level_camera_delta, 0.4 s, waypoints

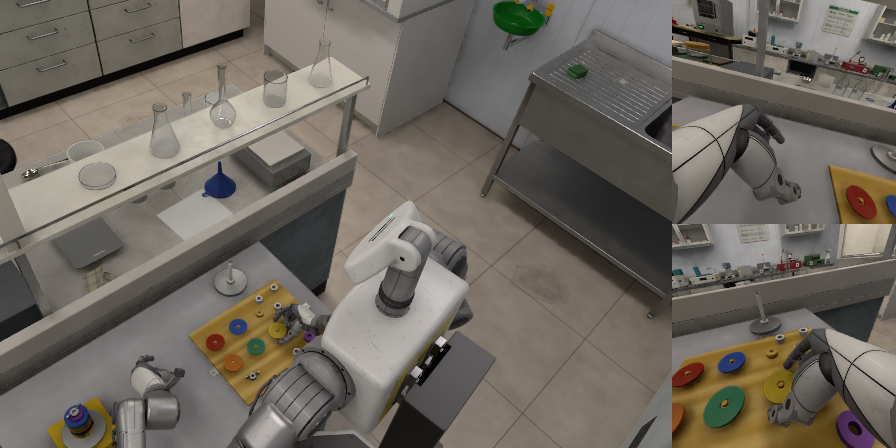R 18 1505 905, -64 76 -14, -21 0 98, 41, tips 12 11 134, 16 90 135, 7 47 80, -11 43 71. L -282 1425 721, 26 70 66, 93 0 -36, 45, tips 12 -9 134, 16 -93 136, 7 -47 81, -11 -43 72. Camera 1523, 10 74 67, 99 -13 0

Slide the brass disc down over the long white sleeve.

R500500500500500500491t501504500i500491500m500500500r500500500 L500500500500500500499t500500500m500500500r500500500
